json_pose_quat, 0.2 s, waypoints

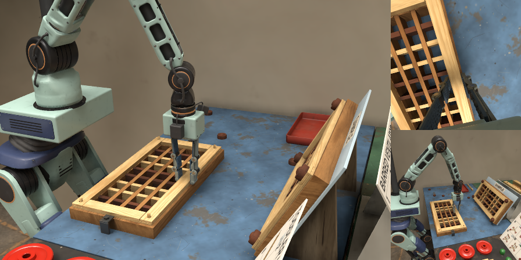R 422 17 55, -1 1 -100, 100 1 -1, 31. Base. Camera 942 -994 658, -40 83 -38, 91 42 -3
{"arm": {"position": [0.422, 0.017, 0.055], "rotation": [0.005, -0.703, -0.711, 0.000], "gripper": 0.031}, "base": [0.000, 0.000, 0.000]}

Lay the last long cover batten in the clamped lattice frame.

{"arm": {"position": [0.423, 0.016, 0.052], "rotation": [0.004, -0.703, -0.711, -0.001], "gripper": 0.000}}
